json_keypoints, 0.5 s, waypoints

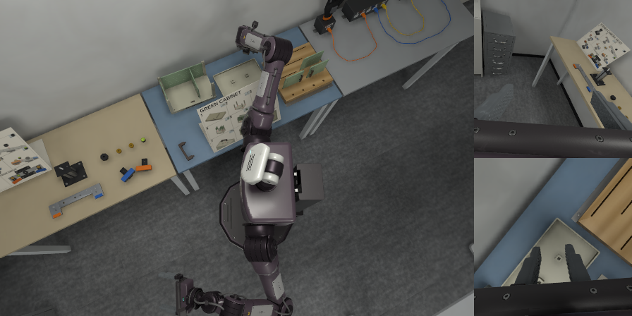R 70 -771 1005, -12 -34 -93, -94 35 -1, 34. L 427 371 1179, 90 -13 -42, 2 -95 33, 110. Base. Camera 173 215 2406, -2 -27 -96, -100 1 2
{"right": {"points": [84.5, -730.2, 1116.4, 95.1, -780.4, 1004.7, 44.9, -761.8, 1004.4]}, "left": {"points": [318.6, 386.2, 1229.3, 427.8, 309.5, 1200.6, 425.6, 432.3, 1158.1]}, "base": [0.0, 0.0, 0.000]}

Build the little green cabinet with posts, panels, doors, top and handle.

{"right": {"points": [-94.1, -756.3, 1117.0, -105.7, -806.2, 1005.2, -143.8, -768.6, 1005.2]}, "left": {"points": [318.0, 386.2, 1229.6, 427.1, 309.5, 1200.9, 424.9, 432.3, 1158.4]}, "base": [0.1, 0.0, 0.000]}
